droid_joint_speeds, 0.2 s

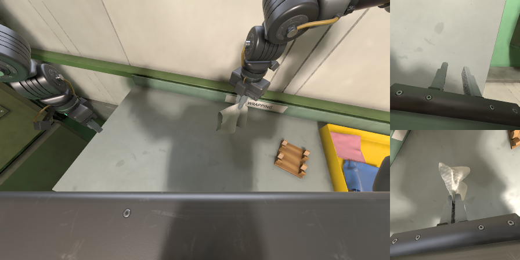R joints 122 24 -113 118 -68 22 51, 459 -166 238, 0 0 -100, -75 -66 0, 3. L joints 123 60 -122 131 -78 10 129, 394 387 182, 0 0 -100, 47 88 0, 31. Torso joints 721. Base. Head 0 58. Camera 119 0 602, 53 0 -85, 0 -100 0

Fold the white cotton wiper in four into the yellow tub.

[0.05, 0.21, -0.03, 0.13, -0.04, 0.00, 0.09, 0.99, -0.01, 0.00, 0.00, 0.00, 0.01, -0.01, -0.01, 0.72, 0.004, 0.000, 0.000, 0.00, 0.00, 0.00]
